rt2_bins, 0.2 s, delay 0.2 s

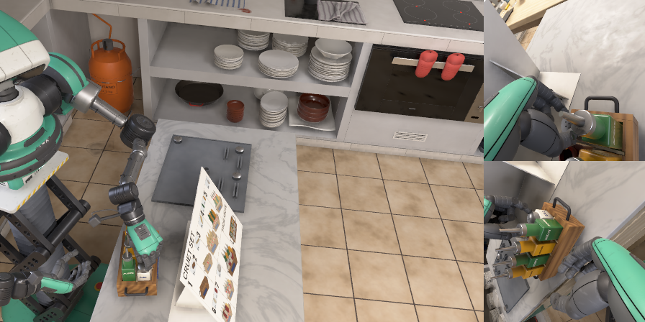R 320 -193 140, -2 100 -7, 68 -4 -73, 30, tips 15 24 125, 21 70 125, 4 69 125, -12 70 122, -28 72 109. L 482 -123 117, 0 0 -100, -87 50 0, 10, tips 17 -29 123, 15 -64 125, 7 -44 68, -10 -41 60, -21 -40 55. Base. Camera 917 -818 1232, -19 73 -66, 94 32 9

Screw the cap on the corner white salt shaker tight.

0 128 128 128 128 128 128 175 128 128 128 128 128 128 128 128 128 128 128 128 128 128 128 128 129 127 128 128 110 255 128 128 128 128 128 128 128 128 128 128 127 127 128 128 128 128 128 128
